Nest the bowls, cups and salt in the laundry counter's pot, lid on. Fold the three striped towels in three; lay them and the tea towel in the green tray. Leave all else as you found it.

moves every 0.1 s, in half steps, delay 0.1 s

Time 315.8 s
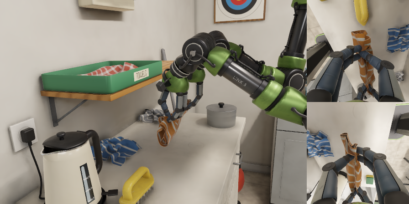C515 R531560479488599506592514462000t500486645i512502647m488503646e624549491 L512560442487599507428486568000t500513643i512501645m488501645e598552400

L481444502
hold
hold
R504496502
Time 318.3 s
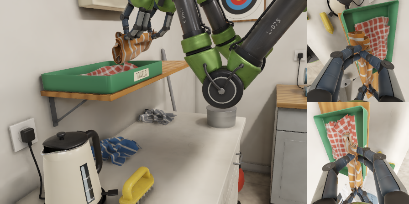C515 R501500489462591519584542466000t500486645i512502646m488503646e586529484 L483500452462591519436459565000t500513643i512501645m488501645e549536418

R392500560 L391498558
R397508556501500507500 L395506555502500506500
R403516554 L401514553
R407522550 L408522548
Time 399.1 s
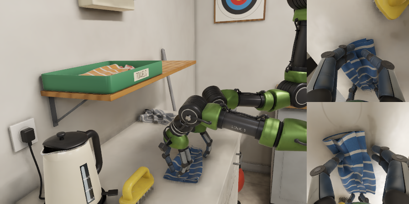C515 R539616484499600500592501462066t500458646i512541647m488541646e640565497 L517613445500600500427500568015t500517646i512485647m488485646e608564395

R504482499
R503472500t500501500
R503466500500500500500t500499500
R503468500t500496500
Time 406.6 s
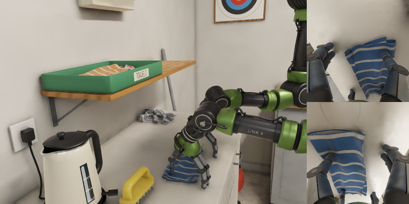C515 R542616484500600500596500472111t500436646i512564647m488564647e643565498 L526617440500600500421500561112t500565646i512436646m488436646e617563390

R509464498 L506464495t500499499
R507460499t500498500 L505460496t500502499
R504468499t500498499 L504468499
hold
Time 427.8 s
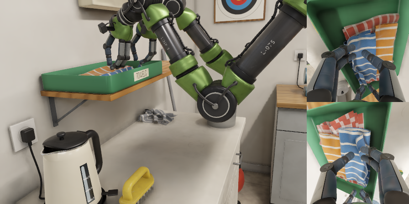C515 R488522499466593517586537465019t500481645i512517646m488517646e583539491 L469522460467593517434464566018t500520645i512483646m488486646e546547420

Rt500499500i500502500m500502500 Li500498500
hold
R503496500 L503496500
R503494500i500499500 L503494500
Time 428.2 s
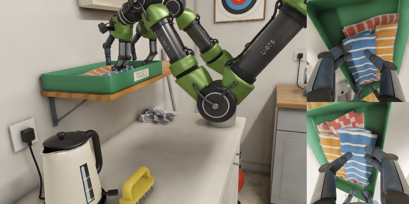C515 R488522499466593517586537465026t500478645i512522647m488521646e583539491 L469522460467593517434464566027t500522645i512479647m488479646e546546420

R503492500 L503490500
R503490500 L503490500
R506488501 L504486502
R506484501499500498500 L506484501499500498500
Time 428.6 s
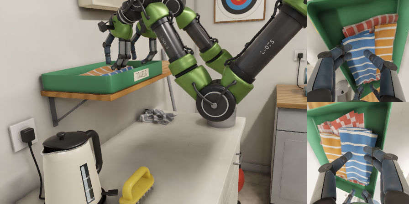C515 R488521499466593517586537465026t500478645i512521647m488521646e582538491 L469521460467593517434464566027t500522645i512479647m488479646e545546420

R507478499498500497500 L507478499498500497500
R509474498496500495500 L509472498496500495500
R513466497496500495500 L513466497495500494500
R516462495497500492500 L516460495
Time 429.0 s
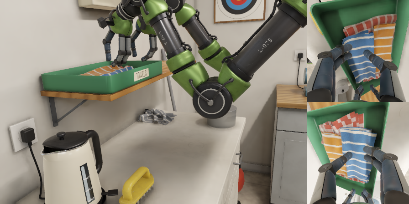C515 R489518498468594515587535465026t500478645i512521647m488521646e580536490 L470517459469594516433467567027t500522645i512479647m488479646e542543422

R519458495 L519460495498500494500
R519462492498500494500 L519464492498500494500
R516474495 L516474495
L510484497
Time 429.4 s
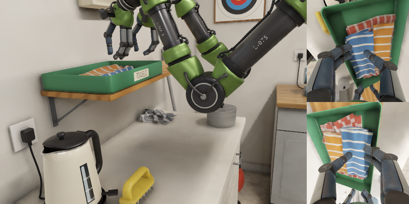C515 R491513497471595514588532465026t500478645i512521647m488521646e577533490 L472513458472595514433469567027t500522645i512479647m488479646e539541423

hold
hold
hold
B500499500
B500493500
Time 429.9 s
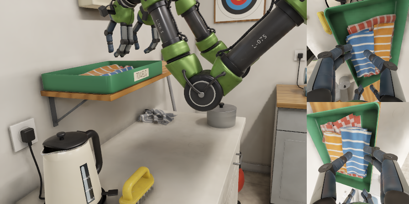C515 R492512497472595514588532464026t500478645i512521647m488521646e576532490 L472511458472595514432470567027t500522645i512479647m488479646e538539423

B500481500
B500466500
B500454500
B500444500
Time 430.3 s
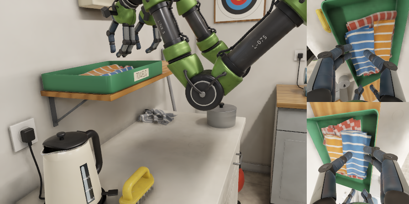C515 R494512501472595515588532465026t500478645i512521647m488521646e580532496 L474512462473595515432470567027t500522645i512479647m488479646e541539430

B500437499
B500434500
B500436500
B500441500
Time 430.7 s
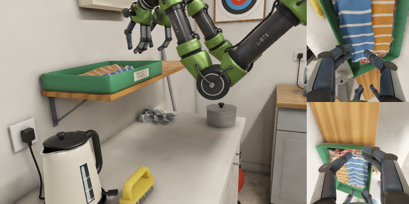C515 R507512527471595514588532464026t500478645i512521647m488521646e591533519 L487511488472595514432470568027t500522645i512479647m488479646e552539453

B500448500
B500459500
R501498494 B500471500
B500485499
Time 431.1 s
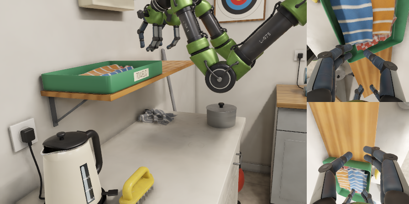C515 R516512547471595514588532464026t500478645i512521647m488521646e600532538 L497511507472595514432470567027t500522645i512479647m488479646e562539472

L498500488
hold
hold
hold
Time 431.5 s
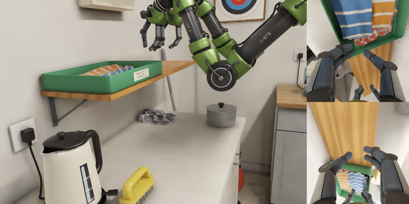C515 R518512550471595514588532464026t500478645i512521647m488521646e602532541 L498511510472595514432470567027t500522645i512479647m488479646e563539475

hold
hold
hold
hold
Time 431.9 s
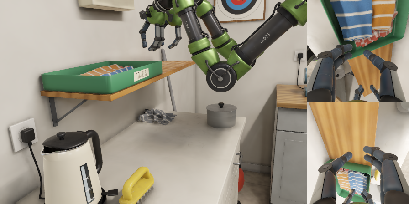C515 R517512549472595514588532464026t500478645i512521647m488521646e602532542 L498511510472595514432470567027t500522645i512479647m488479646e563539475

hold
hold
hold
hold
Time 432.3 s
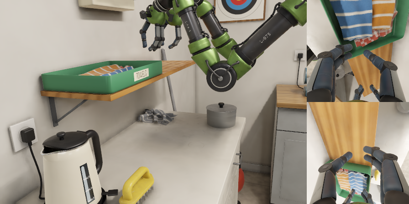C515 R517512549472595514588532464026t500478645i512521647m488521646e602532542 L498511510472595514432470567027t500522645i512479647m488479646e564539475

hold
R525498496t500494500i500506500m500506500 L526498497t500506500i500494500m500494500
R547500488t500485500i500515500m500514500 L548498490500502503500t500515500i500486500m500486500
R578500476500502503500t500478500i500522500m500522500 L580500482t500522500i500478500m500478500
